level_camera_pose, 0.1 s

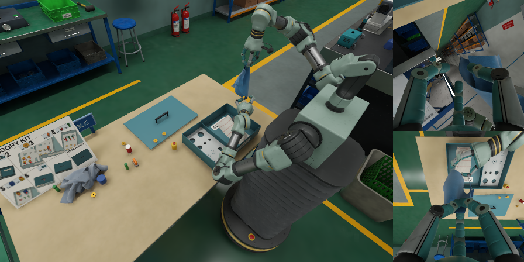R 306 573 948, 0 100 0, -97 0 -25, 1, tips 0 -2 147, 7 5 148, -10 10 146. L 350 802 924, 31 17 94, -95 0 31, 40, tips 0 28 146, 24 -14 147, -24 -14 146. Base. Camera 1062, 4 77 64, 100 -5 0
R576643487500600500403500475001t500500500i500500500m500500500 L587701481531517594405500531040t500500500i500500500m500500500 B500500500

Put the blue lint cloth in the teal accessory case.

R576643487500600500403500475007t500516491i479487486m514488491 L588700482531517594405500531040
